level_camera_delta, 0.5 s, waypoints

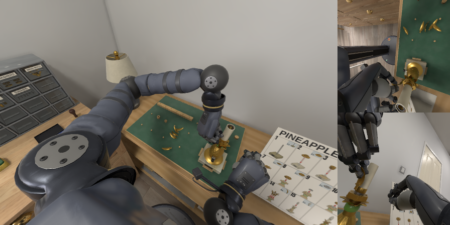R 281 409 193, 58 45 68, 47 -87 18, 0, tips 15 43 124, 24 50 125, 6 51 125, -10 42 61, -22 40 55. L 183 373 248, 70 71 -10, 69 -63 36, 0, tips 14 -39 125, 16 -55 126, 7 -43 71, -10 -40 64, -21 -40 58. Base. Camera 612, 0 71 70, 100 0 0

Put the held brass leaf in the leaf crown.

R500500500500500500501t500502498i499498499m500498499r500500499l500500500 L507507503496499497500t500496498i500503499m500500500r500500500l500500500
